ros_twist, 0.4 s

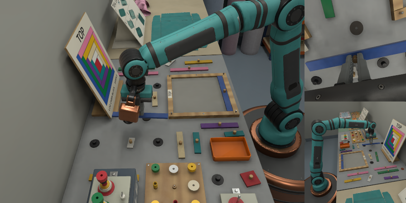R 754 213 87, 0 0 -100, -100 8 0, 10. Camera 638 907 767, 7 -74 -67, -100 -3 -6

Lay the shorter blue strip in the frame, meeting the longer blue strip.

twist: {linear: {x: -0.220, y: -0.068, z: -0.001}, angular: {x: 0.00, y: -0.01, z: 0.06}}
gripper: {position: 0.000}
